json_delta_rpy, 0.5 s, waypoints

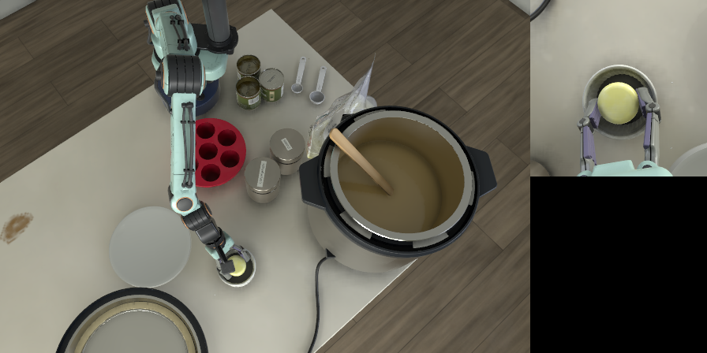R 482 195 54, 29 34 -89, 77 -64 1, 44. Camera 622 287 988, -36 -5 -93, -10 99 -1

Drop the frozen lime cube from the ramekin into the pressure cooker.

{"arm": {"position": {"x": -5.6, "y": 7.4, "z": 127.9}, "rotation": {"roll": 0.1, "pitch": -0.2, "yaw": 2.2}, "grip": 0.39}}
